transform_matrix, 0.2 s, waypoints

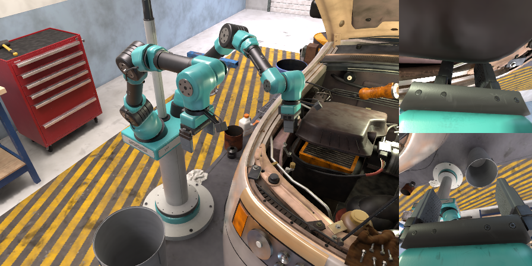R 634 -444 1254, 0 0 -100, 0 -100 0, 94. L 749 0 1080, 22 -20 -95, 10 -97 23, 36. Camera 1102 -977 1802, -53 61 -60, 78 63 -4
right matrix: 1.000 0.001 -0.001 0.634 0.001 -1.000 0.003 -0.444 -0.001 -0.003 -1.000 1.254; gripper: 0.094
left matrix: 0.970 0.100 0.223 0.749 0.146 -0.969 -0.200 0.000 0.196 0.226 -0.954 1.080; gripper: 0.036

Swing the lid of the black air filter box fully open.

left matrix: 0.958 0.103 0.269 0.747 0.194 -0.922 -0.336 0.019 0.213 0.374 -0.903 1.133; gripper: 0.000
